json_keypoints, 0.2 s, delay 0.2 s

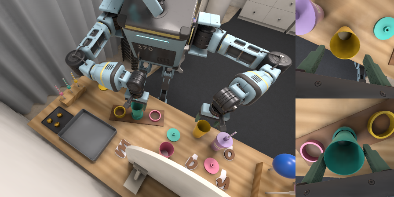R 432 4 106, 1 0 -100, 2 -100 0, 72. L 437 362 149, 0 0 -100, 0 -100 0, 79. Base. Camera 814 147 814, -53 -12 -84, -28 96 4
{"right": {"points": [430.1, 3.9, 226.4, 430.7, 50.3, 106.5, 432.6, -42.1, 106.4]}, "left": {"points": [437.2, 361.4, 268.7, 436.7, 312.2, 148.6, 436.6, 411.2, 148.8]}, "base": [0.0, 0.0, 0.000]}

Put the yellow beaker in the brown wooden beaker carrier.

{"right": {"points": [430.6, 2.3, 257.2, 431.4, 52.3, 137.3, 432.6, -47.4, 137.2]}, "left": {"points": [444.4, 363.0, 222.8, 443.7, 313.8, 102.6, 443.6, 412.8, 102.9]}, "base": [0.0, 0.1, 0.000]}
